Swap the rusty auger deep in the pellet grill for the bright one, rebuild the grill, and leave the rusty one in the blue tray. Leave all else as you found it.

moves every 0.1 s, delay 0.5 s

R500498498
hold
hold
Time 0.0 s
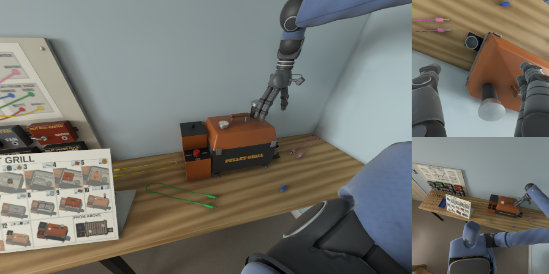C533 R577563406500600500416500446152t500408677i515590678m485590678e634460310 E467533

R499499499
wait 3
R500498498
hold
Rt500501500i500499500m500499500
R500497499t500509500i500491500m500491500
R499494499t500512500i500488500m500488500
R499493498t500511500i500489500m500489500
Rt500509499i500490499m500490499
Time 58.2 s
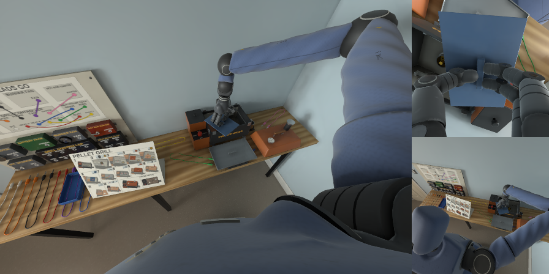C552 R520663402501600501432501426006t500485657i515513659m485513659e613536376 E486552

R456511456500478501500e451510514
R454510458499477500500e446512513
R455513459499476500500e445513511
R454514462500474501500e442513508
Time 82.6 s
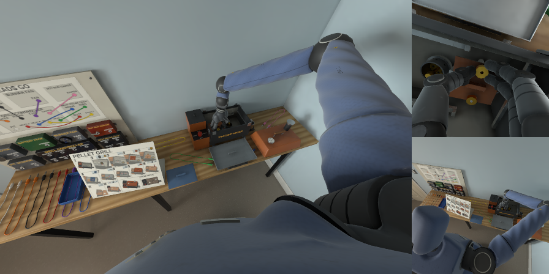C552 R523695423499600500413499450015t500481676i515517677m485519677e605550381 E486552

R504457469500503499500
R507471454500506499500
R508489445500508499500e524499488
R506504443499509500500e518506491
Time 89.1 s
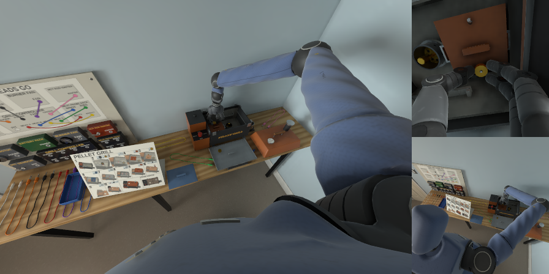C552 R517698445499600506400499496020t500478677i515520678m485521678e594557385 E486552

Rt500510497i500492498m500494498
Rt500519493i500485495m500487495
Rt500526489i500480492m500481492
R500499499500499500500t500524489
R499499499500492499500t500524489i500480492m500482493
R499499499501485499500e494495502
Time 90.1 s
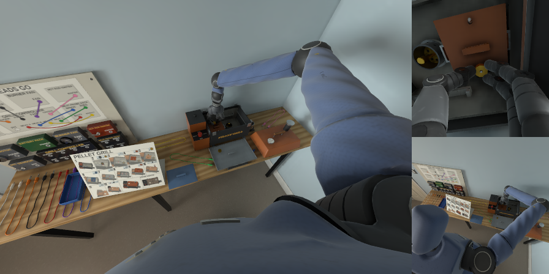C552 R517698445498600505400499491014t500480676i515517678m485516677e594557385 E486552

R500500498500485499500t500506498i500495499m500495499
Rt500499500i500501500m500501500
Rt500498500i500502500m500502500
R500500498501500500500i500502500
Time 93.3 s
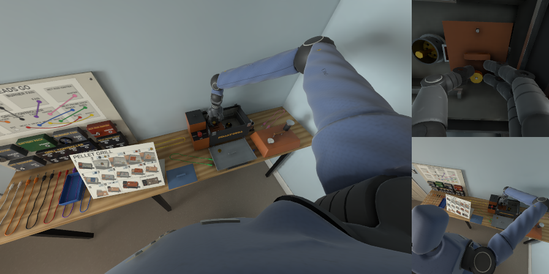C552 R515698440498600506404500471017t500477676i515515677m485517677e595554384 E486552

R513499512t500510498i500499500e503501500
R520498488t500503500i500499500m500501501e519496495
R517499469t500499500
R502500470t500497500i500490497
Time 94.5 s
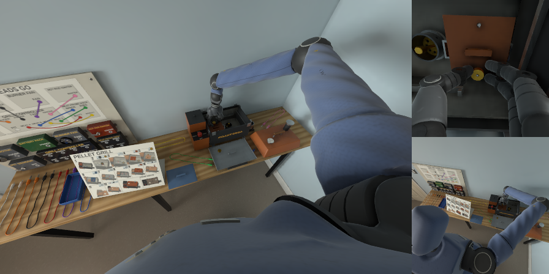C552 R514698445498600506404500471024t500473677i515519677m485519677e592555386 E486552

R487501484m500494498
R480499510i500498499m500491497
R483498528i500501500m500496499e469505510
R498498527t500505499m500499500e483502506
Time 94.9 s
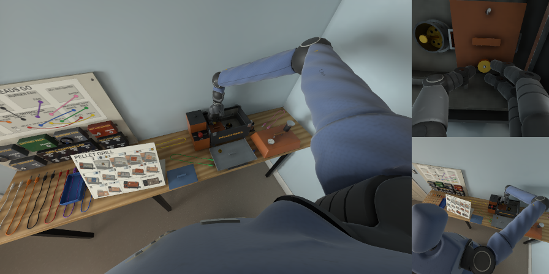C552 R519699446498600506404500471021t500480676i515527679m485520678e594555385 E486552

R514499511t500507498
R522498487t500503499i500501500m500502500
R518499470t500501500
R502500471t500499500i500491498
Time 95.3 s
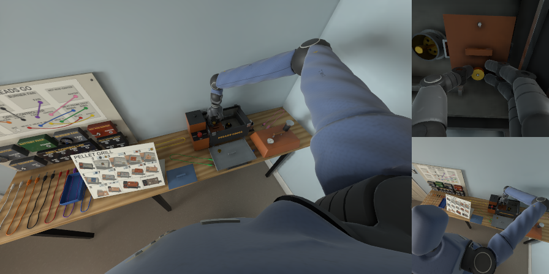C552 R514699447498600506404500471023t500473677i515519677m485519677e589555386 E486552

R486501484
R480499510i500499500m500493498e473502509
R484498528e469503510
R498498528t500502500m500501501
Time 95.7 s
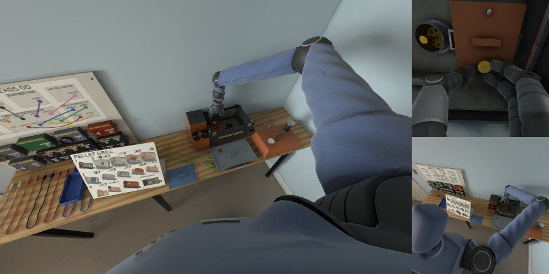C552 R519698445498600506404500471022t500480675i515527679m485521678e594554384 E486552

R515499511t500507498i500498499m500499500
R522498488t500507498i500494499m500496499
R518499470t500500501i500497500m500501501
R502500471i500492499m500502501
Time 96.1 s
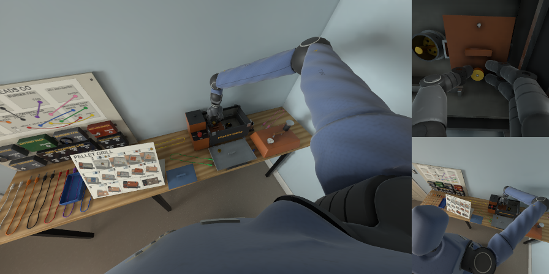C552 R514698447498600506404500471025t500473677i515520677m485520677e589555386 E486552

R487501484e488503505
R480499510t500498500i500500499m500494499e473502509
R484498528i500502500m500498499
R499499528
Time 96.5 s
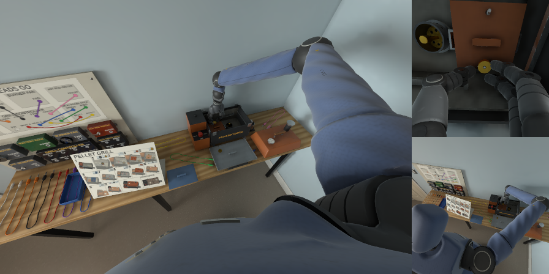C552 R519698444497600506404499471021t500481675i515523678m485525679e597554383 E486552

R515499512t500506499
R521498487t500502500
R517499469t500501500
R502500471t500499500i500491499e509501498
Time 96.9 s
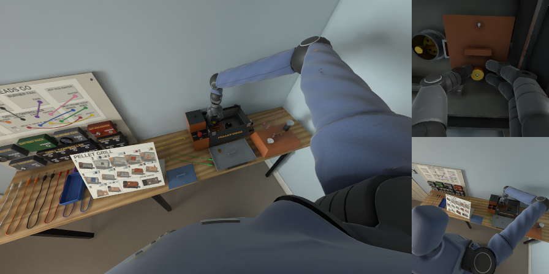C552 R514698445499600506404500471027t500472678i515520678m485522678e592554386 E486552

R486500484i500495499e488502505
R480499510i500499500m500494499
R485499528m500498500
R499499528t500504499
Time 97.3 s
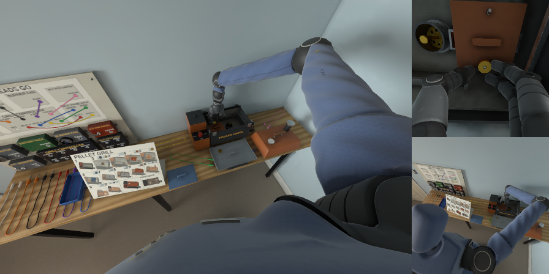C552 R519698444498600506404500471026t500478677i515525678m485526679e597555383 E486552

R515499512t500506498m500501500
R522498487e521498495
R518499469t500501500
R502500471i500492498
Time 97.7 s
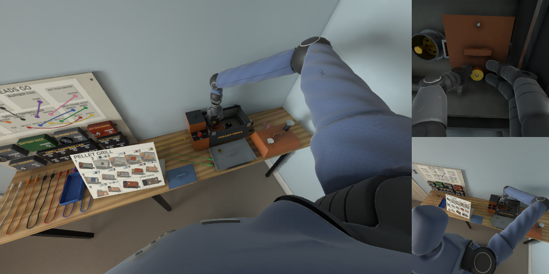C552 R514698447498600506404500471027t500472678i515521678m485521678e589555386 E486552

R485500486t500499501i500496499m500494499
R479500510i500499500m500493499
R485499528m500498500e471504509
R500499527t500505499
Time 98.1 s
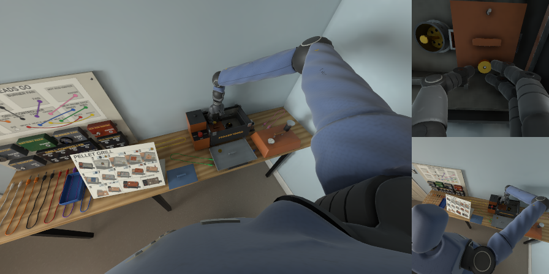C552 R520697444498600506404500471026t500477676i515525679m485527679e597553384 E486552

R516499511
R522498487t500503499
R518499469t500501500
R501500472t500499500i500492498
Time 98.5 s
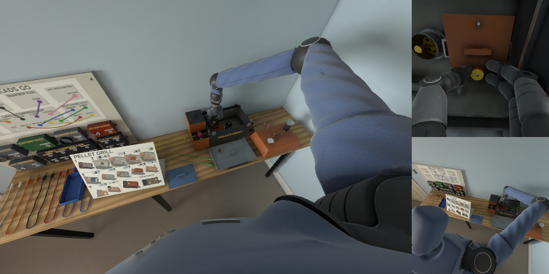C552 R513698447498600506404500471027t500472678i515521678m485521678e589554386 E486552

R486501485t500499500e488503505
R480500510i500499500m500494498
R484498528m500498499
R499498524m500499500
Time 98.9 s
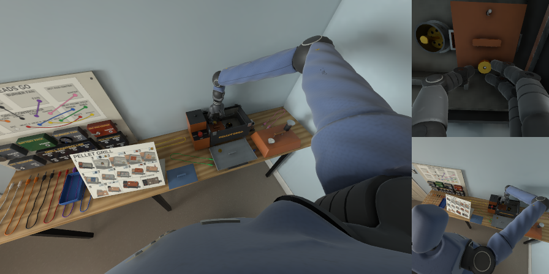C552 R520697444498600506404499471026t500478676i515525679m485527679e597553384 E486552

R514499507t500506499
R517498490t500502500
R510499479
R501500486i500495499e502501500
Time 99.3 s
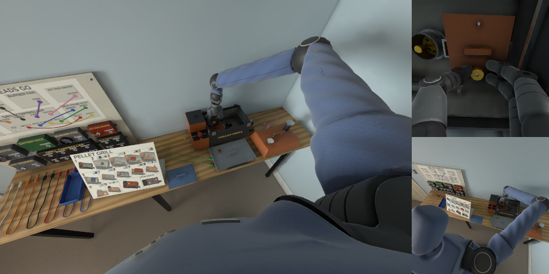C552 R513698447498600506404500471027t500472677i515521678m485522678e589555386 E486552

R495500498t500504500i500499499m500499500
Rt500505500
Rt500501500i500500501
R499499499t500505498i500495499m500495498
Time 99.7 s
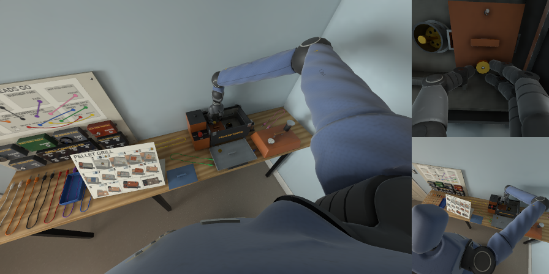C552 R518698445498600506404500471023t500477677i515524679m485522678e595555384 E486552

Rt500511495i500490497m500491496
Rt500516493i500487496m500488496
R499499499500498500500i500490496
R499499499500487499500t500515494i500490497m500489497
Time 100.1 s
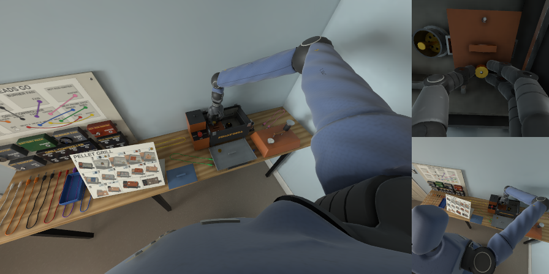C552 R517698445498600506404500471020t500479677i515522678m485521678e593554385 E486552

R499498498501478498500
R499496498501484499500
R499494498
R499494498500499500500
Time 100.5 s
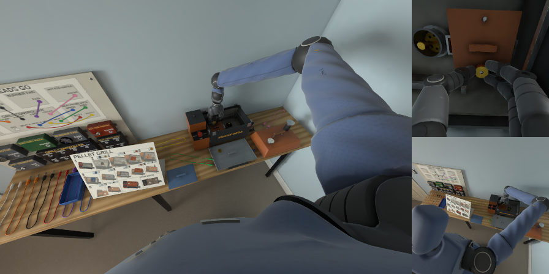C552 R517698445498600506405500470015t500481676i515518677m485518677e593554385 E486552

hold
hold
hold
R499492499
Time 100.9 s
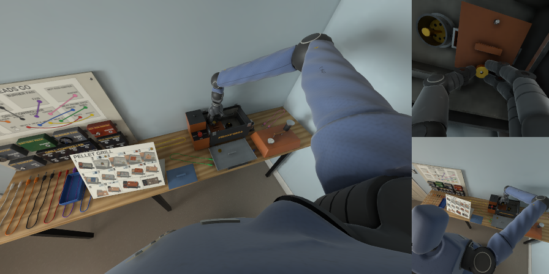C552 R517697445498600506413502450015t500481676i515518677m485518678e592552385 E486552

R499485499
R500475498e502487499
R501467496e504480498
R504456490
R509450481
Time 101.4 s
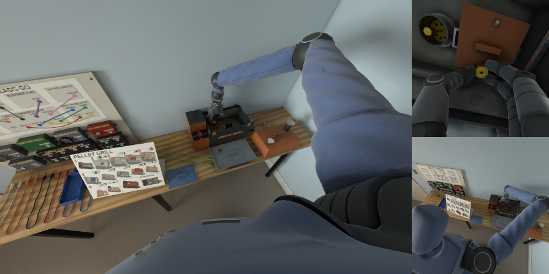C552 R517697444498600506414502450015t500481676i515518677m485518678e593551385 E486552

R516457467499503500500
R522473454498506499500e534486485
R525488447498506499500e535493484
R526499445497505499500e536500483
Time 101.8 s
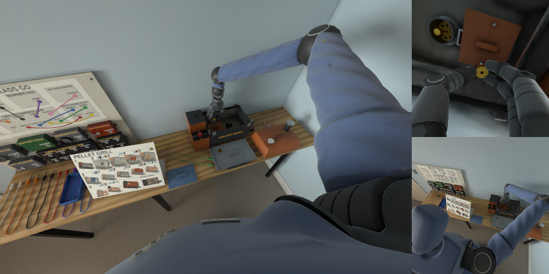C552 R517685444498600507414502450015t500481676i515518677m485519678e597541383 E486552

R527505445497506500500e538507481
R528507448497508500500e535508481
R529517453496509499500
R526528461496509499500m500488495
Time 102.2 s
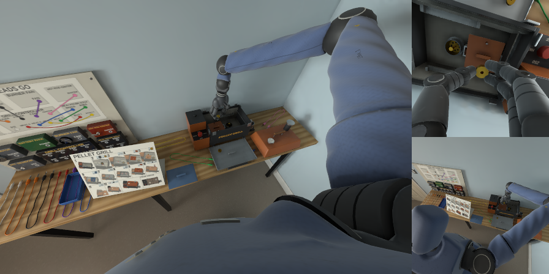C552 R524670429499600506411502454015t500481676i515518677m485519678e613534376 E486552

R517543475498506499500
R508553486e499531503
R502553494499501500500
R500547497
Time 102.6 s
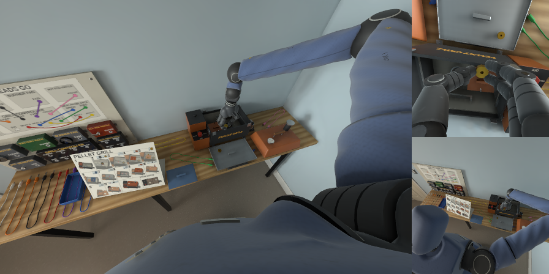C552 R535672408499600504407500462015t500481676i515518677m485519678e625535370 E486552

R500535498
R500525498e502526498
R499517498e505523496
R500512499e502514498
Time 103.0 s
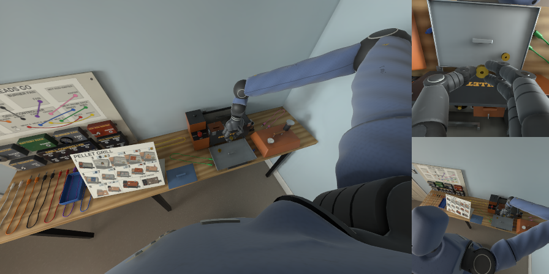C552 R543693396500600500404500471015t500481676i515518677m485518677e628549369 E486552

R499505499
hold
hold
hold
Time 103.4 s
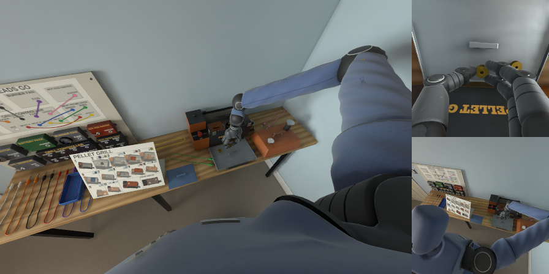C552 R544708396500600499404500471015t500481676i515518677m485518677e627560369 E486552

Rt500510496i500492497m500491497
Rt500503499i500497499m500497499
Rt500499500i500501500m500501500
Rt500498500i500502500m500502500
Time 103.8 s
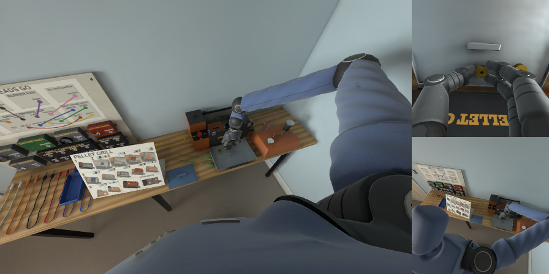C552 R543711396500600500404500471015t500481676i515518677m485518677e627562369 E486552

Rt500497500i500504500m500503500
Rt500496500i500504500m500504500
hold
Ri500503500m500503500
Rt500498500
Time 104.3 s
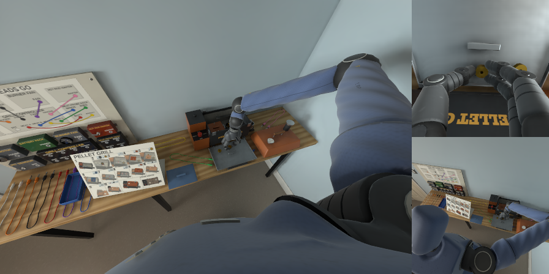C552 R543711396500600500404500471018t500479676i515519678m485520678e627561369 E486552

Ri500502500m500502500
R499495499
R500478499
R500459499t500499500
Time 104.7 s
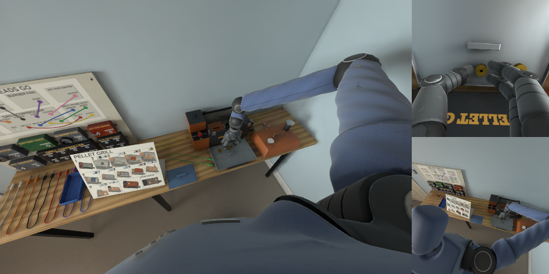C552 R543711396500600500404500471026t500475676i515523678m485524678e627561369 E486552

R498445500e511472494
R496440503t500502500i500497500m500497500
R493444508500506499500t500503500i500498500m500498500e502473498
R491455512500513499500t500502500m500498500e498478501
R488469516499521500500t500504499i500497499m500497499
